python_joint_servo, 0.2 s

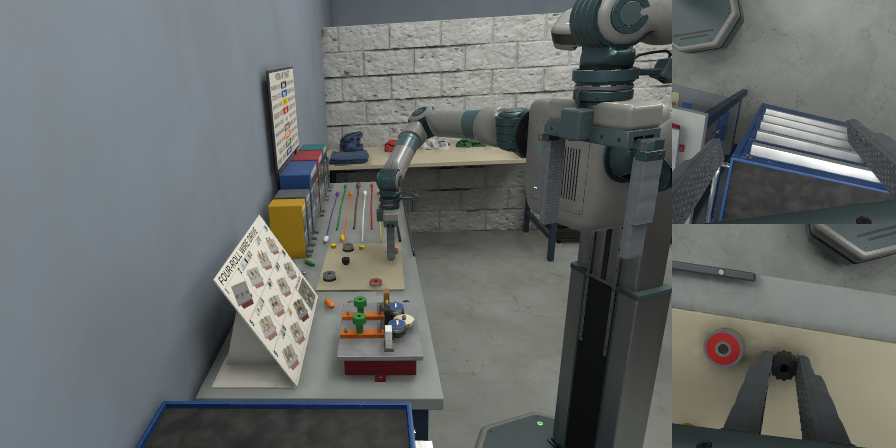R joints 84 84 -113 127 -109 67 -111, 376 -460 30, 0 0 -100, 38 93 0, 25. L joints -17 128 22 96 126 -88 18, 510 490 449, 0 0 -100, 0 100 0, 128. Torso joints 815. Base. Camera 994 969 684, -27 -91 -33, -95 30 -5
right.servo_j([1.464, 1.471, -1.977, 2.217, -1.907, 1.173, -1.939])
right.gripper.move(0.025)
left.servo_j([-0.291, 2.235, 0.385, 1.668, 2.202, -1.530, 0.312])
left.gripper.move(0.128)
torso.move(0.815)
base.move(0.000, 0.000, 0.000)

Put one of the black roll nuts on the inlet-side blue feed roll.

right.servo_j([1.490, 1.490, -1.952, 2.239, -1.876, 1.215, -1.950])
right.gripper.move(0.000)
left.servo_j([-0.290, 2.234, 0.384, 1.669, 2.202, -1.530, 0.312])
